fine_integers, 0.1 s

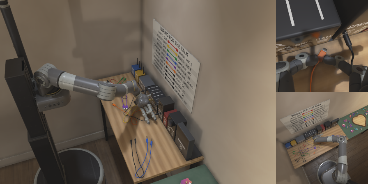R 731 -62 16, 48 -24 -85, -33 -94 8, 10, tips 0 -21 156, 30 118 162, 0 13 158, -30 116 164. Base. Camera 156 -1349 1382, 26 72 -64, 94 -35 -1
73149,-6249,1640,28343,-4467,7920,1026,0,-2061,15586,3035,11784,16232,0,1295,15845,-3034,11629,16419,0,0,0

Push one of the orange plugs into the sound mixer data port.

71145,-6133,3134,28866,-2609,8163,504,0,-1856,15623,3034,11634,16382,0,855,15748,-3034,11982,16116,0,-1,0
